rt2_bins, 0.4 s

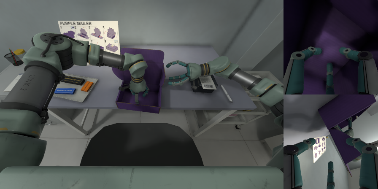R 531 -160 886, 9 94 -34, -47 34 81, 91, tips 0 -53 147, 47 27 147, -46 27 147. L 475 20 766, 0 0 -100, 61 79 0, 52, tips 0 34 145, 29 -19 145, -28 -20 145. Base. Head 0 53. Camera 97 -3 1291, 60 0 -80, 0 -100 0

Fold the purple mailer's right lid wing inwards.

0 127 132 130 128 128 126 137 128 132 128 118 122 128 138 122 128 128 128 128 128 128 128 147 128 128 128 128 128 128 128 128 128 128 128 128 128 128
